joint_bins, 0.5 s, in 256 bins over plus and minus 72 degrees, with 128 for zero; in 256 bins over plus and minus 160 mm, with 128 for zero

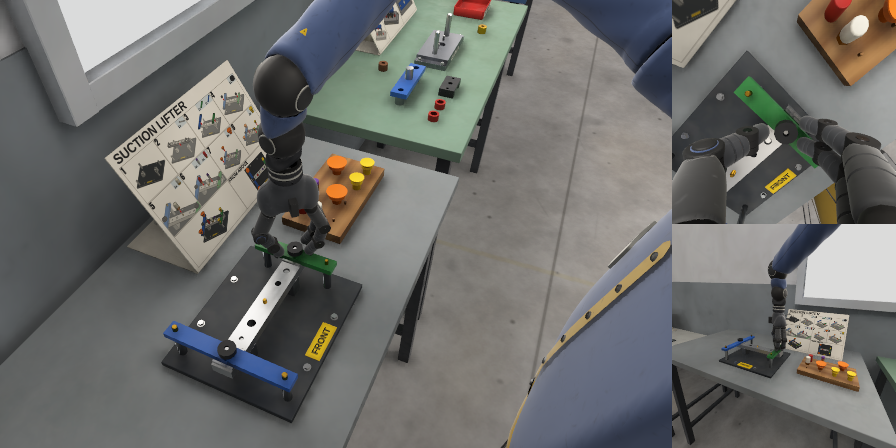R joints 111 18 -124 112 -58 9 -56, 672 -30 108, -1 -1 -100, -55 -83 1, 37, tips 0 -31 177, 15 29 178, -15 29 178. Torso joints 754. Base. Camera 180 466 856, 43 -56 -71, -79 -61 0

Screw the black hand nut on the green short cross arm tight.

134 123 119 130 138 130 37 61 128 129 128 128 127 128 128 128 128 129 128 128 128
